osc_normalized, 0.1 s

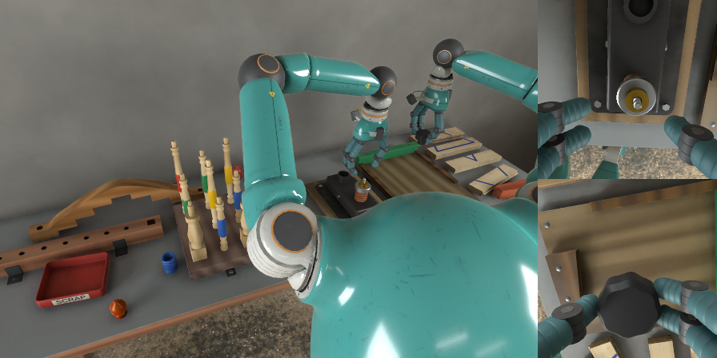R 551 -264 206, 0 0 -100, 99 12 0, 37, tips 0 -28 145, 12 27 146, -12 27 146. L 452 -50 182, 0 0 -100, 23 -97 0, 54, tips 0 36 146, 12 -35 147, -12 -35 147. Base. Camera -301 307 742, 79 -10 -61, -13 -99 0

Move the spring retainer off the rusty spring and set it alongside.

[0.000, 0.000, 0.000, 0.000, 0.000, 0.000, 0.64, 0.000, 0.000, 0.000, 0.000, 0.000, 0.000, 0.000, 0.000, 0.000, 0.005, -0.016, -0.030, 0.000, 0.000, 0.000, 0.13, 0.000, 0.000, 0.000, 0.000, 0.000, 0.000, 0.000, 0.000, 0.000, 0.000, 0.000, 0.000]
